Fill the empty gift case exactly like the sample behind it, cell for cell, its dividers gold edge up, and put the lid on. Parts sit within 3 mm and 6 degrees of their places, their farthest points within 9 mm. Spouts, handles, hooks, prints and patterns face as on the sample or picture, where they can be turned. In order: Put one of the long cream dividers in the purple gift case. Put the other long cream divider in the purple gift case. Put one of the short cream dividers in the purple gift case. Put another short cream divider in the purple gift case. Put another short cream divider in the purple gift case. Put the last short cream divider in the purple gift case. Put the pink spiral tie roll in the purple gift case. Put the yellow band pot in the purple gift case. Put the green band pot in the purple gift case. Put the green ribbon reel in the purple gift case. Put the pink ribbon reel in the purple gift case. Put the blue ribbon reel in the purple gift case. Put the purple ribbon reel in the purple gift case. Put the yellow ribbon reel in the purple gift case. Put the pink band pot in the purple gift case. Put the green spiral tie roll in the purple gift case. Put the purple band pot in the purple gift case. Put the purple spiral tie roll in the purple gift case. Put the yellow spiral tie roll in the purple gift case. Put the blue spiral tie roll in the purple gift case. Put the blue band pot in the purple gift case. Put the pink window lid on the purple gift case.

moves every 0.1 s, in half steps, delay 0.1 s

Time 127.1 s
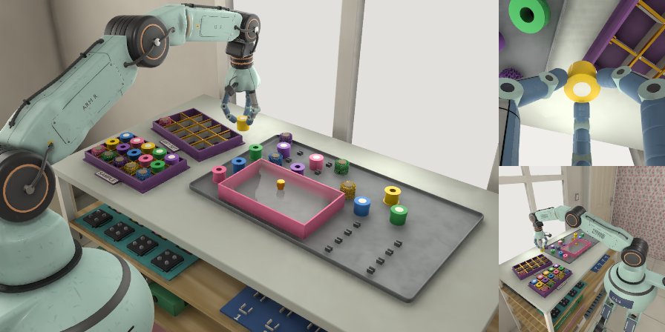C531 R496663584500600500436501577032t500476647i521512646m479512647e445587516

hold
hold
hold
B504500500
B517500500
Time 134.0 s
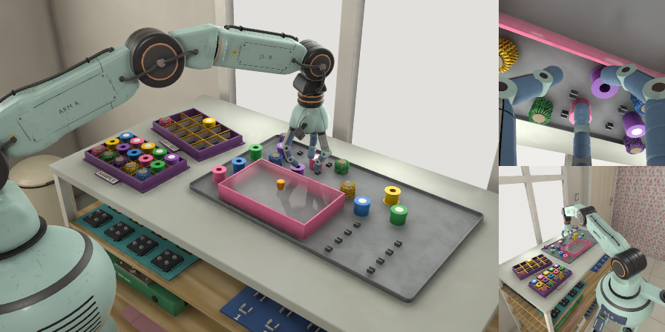C531 R536666530500600500436501577044t500470647i526515647m474515647e457589498

B475499500
B461498500
B451498500
B444498501
B440498501
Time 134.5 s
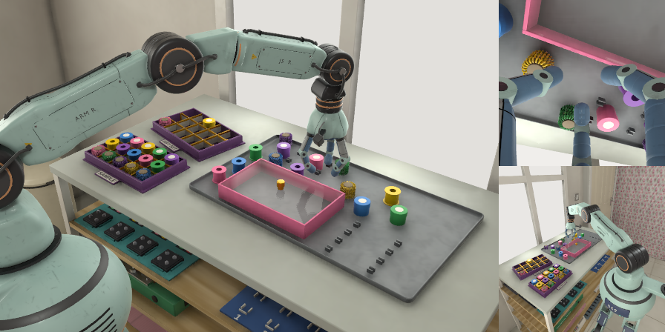C531 R548666521500600499436501577044t500470647i526515647m474515647e468589489

B437498500
B438498500
B444498501
B452498501
B461499500
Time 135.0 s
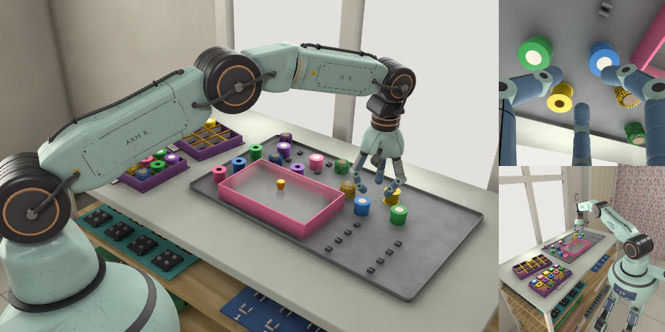C531 R576666498500600500436500576044t500470647i526515647m474515647e498589465

B471499500
B484500500
hold
hold
hold
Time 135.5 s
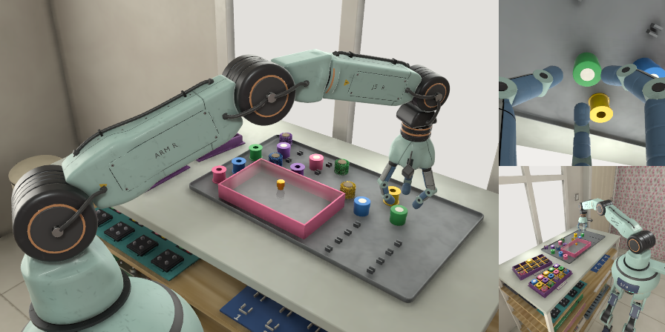C531 R584666491500600500436500576044t500470647i526515647m474515647e504589459

hold
hold
hold
hold
hold
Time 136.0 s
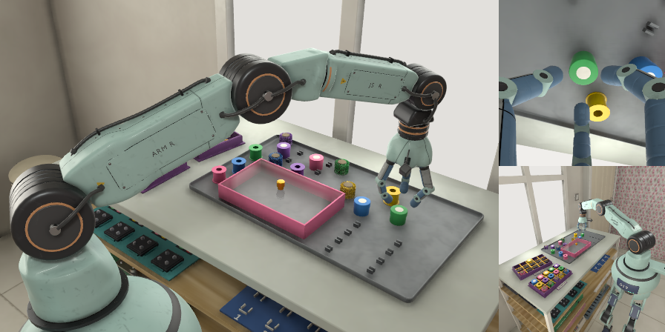C531 R583666491500600500436500576044t500470647i526515647m474515647e504589459

hold
R500508500
R498518502
R498530502
R500538502
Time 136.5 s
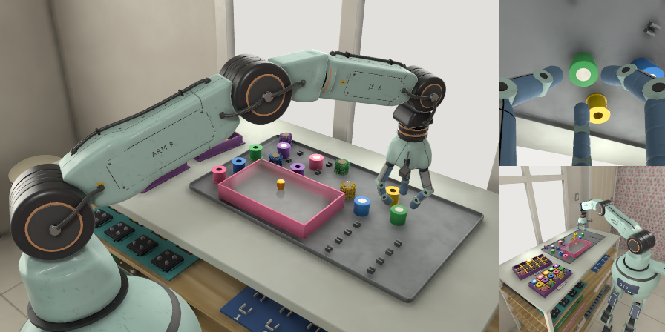C531 R583667491500600500435501576044t500470647i526515647m474515647e504590460

R500534500
R500524500
R500510500
R500502500
hold
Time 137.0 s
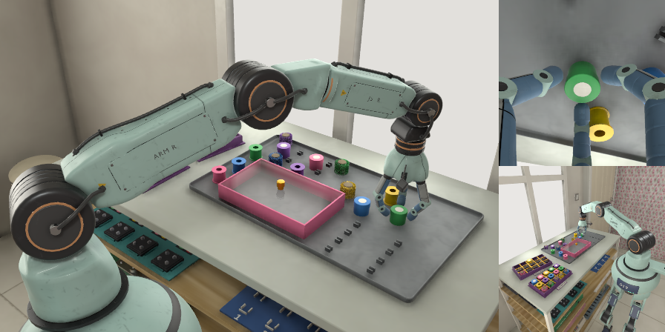C531 R583675492500600500435500576044t500470647i526515647m474515647e505592460

hold
Rt500505500i495497500m505497500
hold
Rt500505500i495496500m505497500
Rt500505500i494496500m505497500
Rt500501500i497499499m502499499
Rt500503498i494497497m505497497
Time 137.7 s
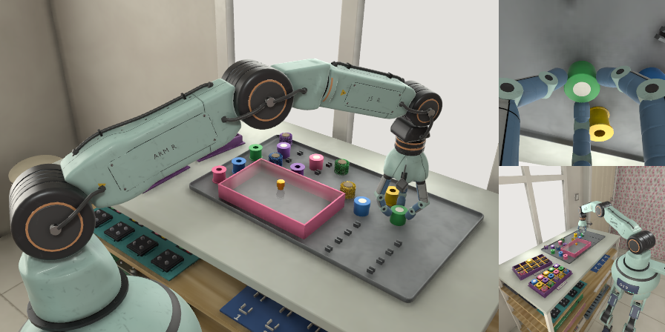C531 R583675492500600500435501576033t500475647i521512648m478512647e505592460

R500496500
R500486500
R497470505
R489456514i496497498
R471454530m505498499
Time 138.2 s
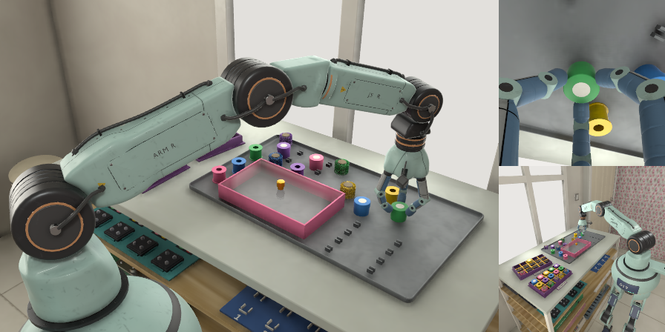C531 R583671492500600500435500576032t500475646i520512647m479512646e504591460

R449466552500500502500
R435478572
R430490577
R427498578
R427500578
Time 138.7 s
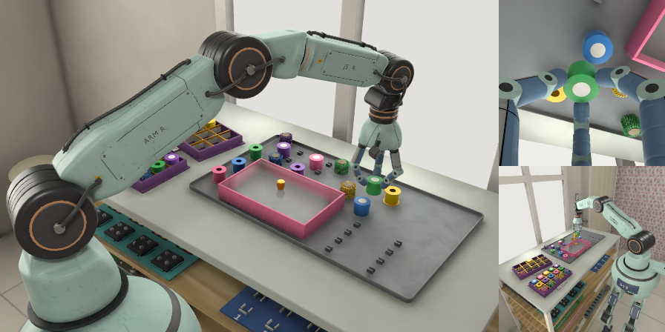C531 R569663507500600499435500576033t500475646i521512647m479512647e495580467

R427500580
R427500578
R427500578
R425500578
R425498580
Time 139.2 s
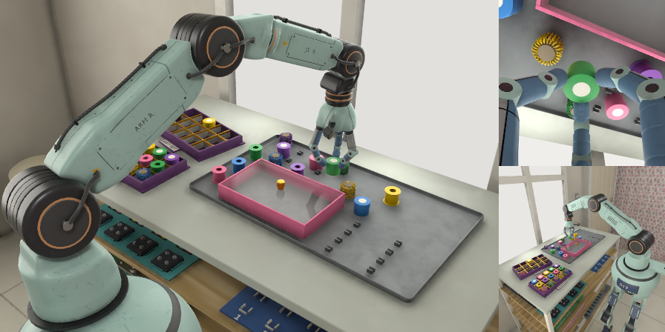C531 R549663528500600499435501576033t500475646i521512647m479512647e483576478

R424498582
R427500580
R427500578502500502500i495498498
R428500576
R428500576
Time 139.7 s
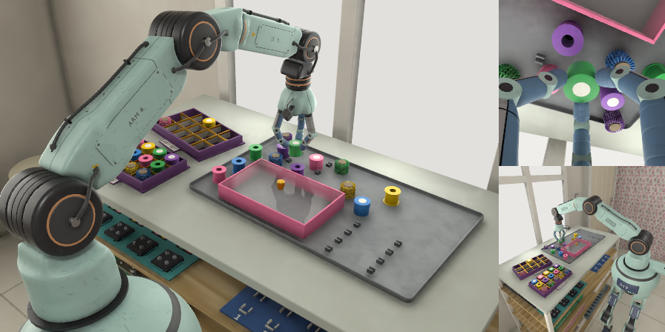C531 R526663552500600500436500576033t500475646i521512647m479512647e471579490

R431500573
R441500563
R457500546
R473500531
R486500515
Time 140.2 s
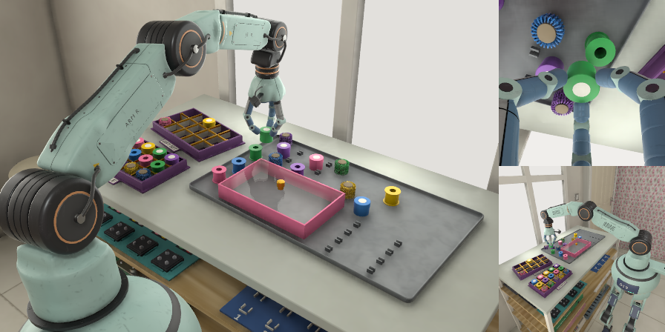C531 R511663568500600500435500576033t500475646i521512647m479512647e465585497

R495500505
hold
hold
B501500500
B509500500
B522501500
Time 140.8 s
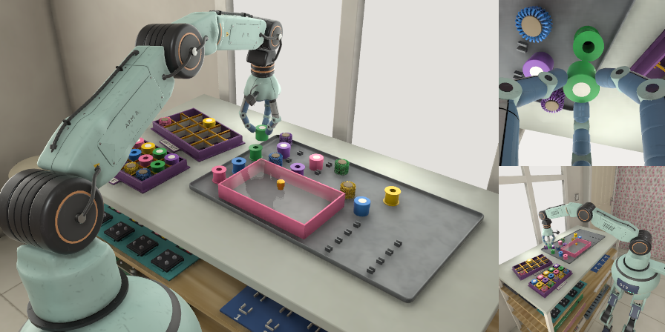C531 R509663570499600500436499576033t500475646i521512647m479512647e464586498

B537501500
B549501501
B555502501
B556502501
B551501500
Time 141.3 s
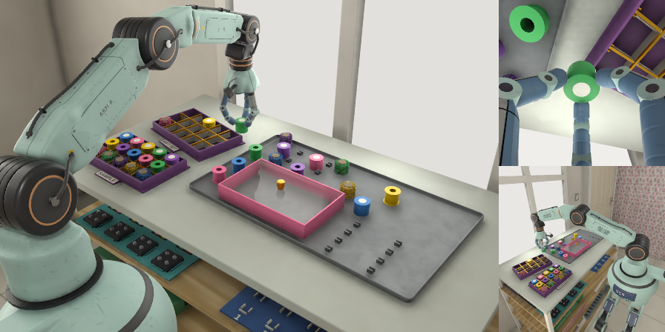C531 R493663583499600500435499576033t500475646i521512647m479512647e448586511

B542501500
B526501500
B511501500
hold
Ri495498499m505497498
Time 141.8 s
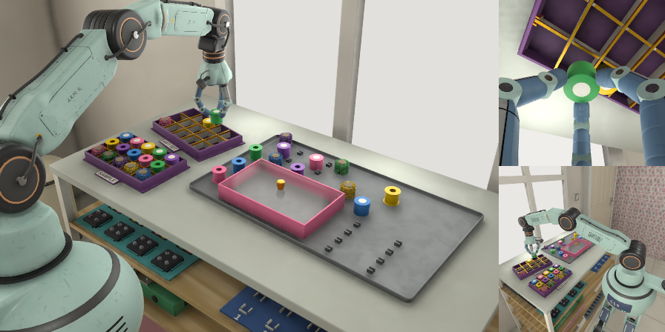C531 R478663596500600500435500576033t500475646i521512647m479512647e433586523

hold
hold
hold
hold
hold
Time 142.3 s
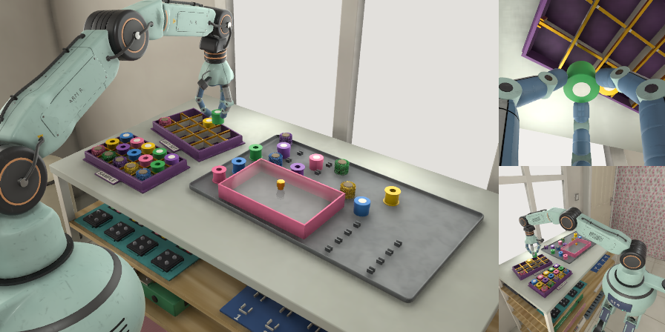C531 R479663595499600500435499576033t500475646i521512647m479512647e434586523

R500506500
R500512502
R502522502
R502532502498500498500
R502536500
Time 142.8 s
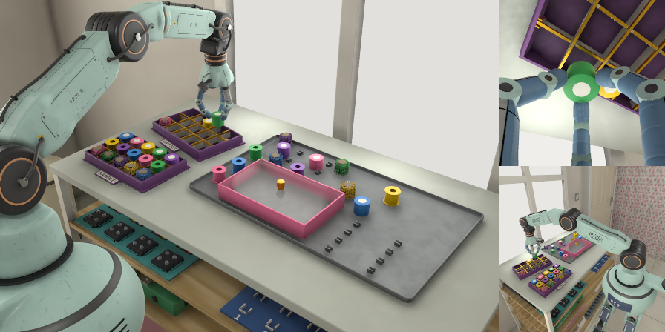C531 R479666595499600500435499576033t500475646i521512647m479512647e434587523

R500534500
R500524500
R500512500
R500506500
R500504500
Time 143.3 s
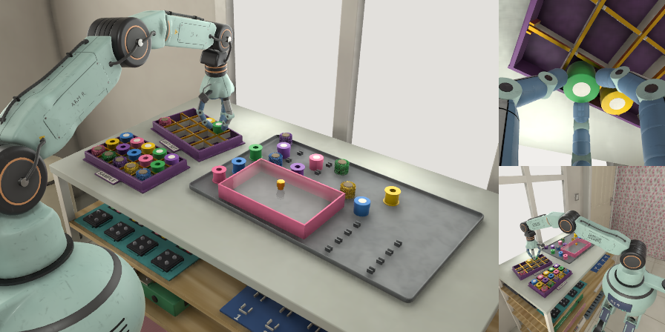C531 R479673596500600500435501576033t500475646i521512647m479512647e434590524

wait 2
R500500500
hold
Rt500502499i497498498m504498498
Rt500501500i499499500m501499500
Rt500499500i501501500m499501500
Rt500497500i503502500m497502500
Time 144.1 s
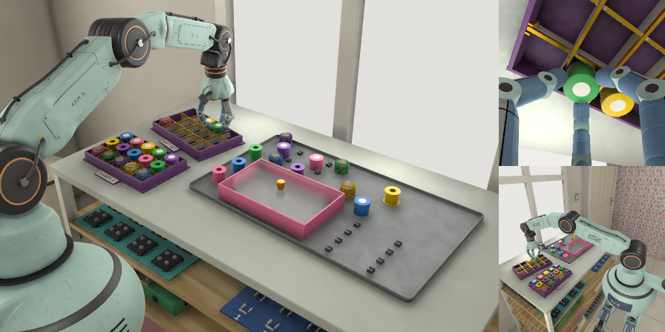C531 R479674596500600500435501576033t500475646i521512647m479512647e434590525

Rt500495500i504503500m496502500
Rt500497500i504503500m496502500
hold
hold
Ri500500499
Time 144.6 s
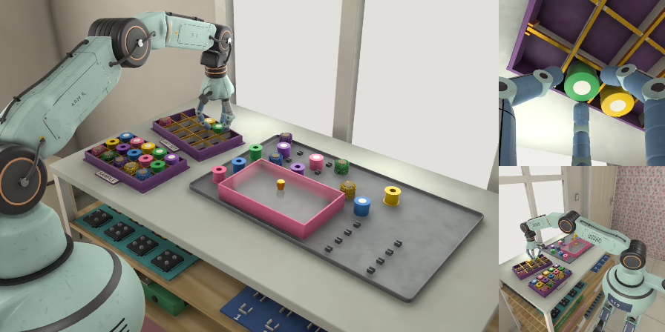C531 R479674596500600500435501576044t500471646i526515647m474514647e434590525

R500492500t500499500
R500484498
R508478492
R516478481500502500500
R528482465500504500500
R542488448500504500500
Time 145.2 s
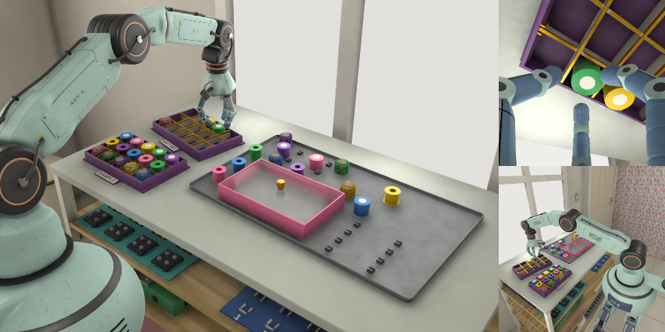C531 R481670594500600500436501577044t500470646i526515646m473514647e435587523

R553494436500506502500
R559498427500506502500
R560500425500506500500
R557500429500506500500
R551500438500506500500
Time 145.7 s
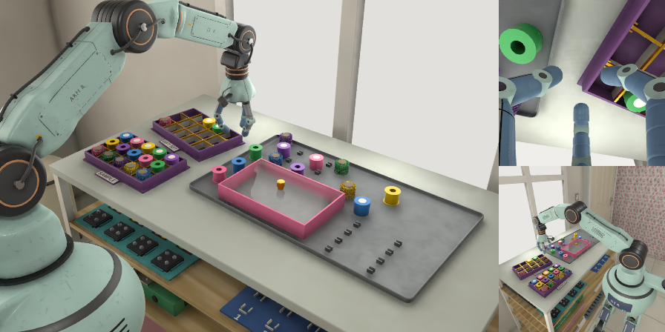C531 R495668576499600500440500580044t500470646i526515646m473514647e441578514

R542502450
R528500467498502500500
R516498481
R506500491
hold
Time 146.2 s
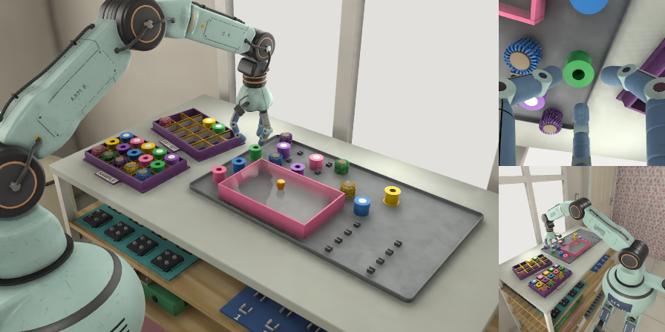C531 R505668564499600500442500582044t500470646i526515646m473514647e446575509

hold
hold
R500506500
R500512500
R500522500
R500528500
